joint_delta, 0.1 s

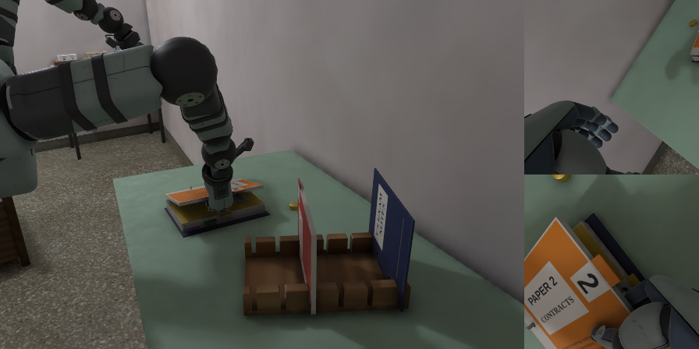R joints 106 25 47 101 19 -10 79, 490 5 63, 6 93 -35, 8 -35 -93, 3, tips 13 30 104, 17 46 106, 4 46 106, -11 44 102. L joints 170 22 -32 107 -18 -28 -42, 466 402 277, -1 1 -100, -96 26 1, 50, tips 13 -8 105, 18 -70 105, 3 -71 105, -10 -71 102. Torso joints 672. Base. Camera 171 -893 488, 41 83 -37, 89 -46 -4

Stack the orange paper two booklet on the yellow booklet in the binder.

R502498499499503497500497t500507498i500493497m500498500r500498499 L501500500501500500500501t500500500i500500500m500500500r500500500 B500500500
